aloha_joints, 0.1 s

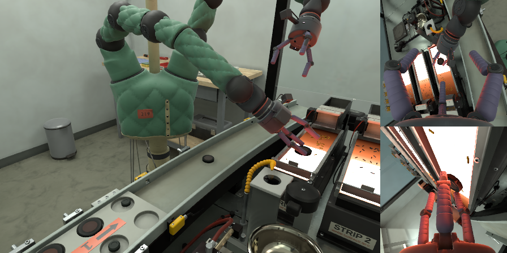R joints -36 72 28 36 55 16 5, 616 430 40, 32 75 -58, -22 -53 -82, 53. L joints 38 3 16 95 38 53 72, 507 409 240, 53 -47 -70, -69 -73 -3, 102. Torso joints 344. Camera 1196 27 369, -91 11 -41, 12 99 1
[0.667, 0.053, 0.273, 1.657, 0.656, 0.930, 1.257, 1.00, -0.631, 1.252, 0.486, 0.631, 0.965, 0.274, 0.086, 0.52, 0.344]

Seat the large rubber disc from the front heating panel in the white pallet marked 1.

[0.667, 0.052, 0.273, 1.658, 0.656, 0.930, 1.257, 1.00, -0.621, 1.171, 0.411, 0.749, 0.863, 0.296, 0.190, 0.46, 0.344]
